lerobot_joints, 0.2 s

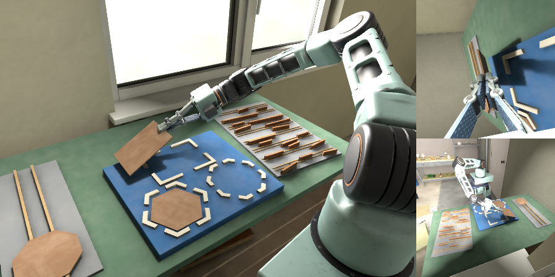R joints 58 75 50 82 18 49 -33, 632 -40 142, 35 81 -46, -4 -48 -88, 3. Torso joints 413. Base. Camera -25 387 620, 61 -57 -55, -66 -75 4
{"j1.pos": 58.1, "j2.pos": 74.6, "j3.pos": 49.7, "j4.pos": 81.6, "j5.pos": 17.9, "j6.pos": 48.8, "j7.pos": -32.8, "grip.pos": 2, "t1.pos": 412.9, "forward.pos": 0.0, "left.pos": 0.0, "turn_left.pos": 0.0}

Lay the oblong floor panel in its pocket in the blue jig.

{"j1.pos": 62.3, "j2.pos": 75.8, "j3.pos": 48.1, "j4.pos": 79.0, "j5.pos": 16.5, "j6.pos": 55.1, "j7.pos": -35.3, "grip.pos": 1, "t1.pos": 412.9, "forward.pos": -0.2, "left.pos": -0.1, "turn_left.pos": 0.0}
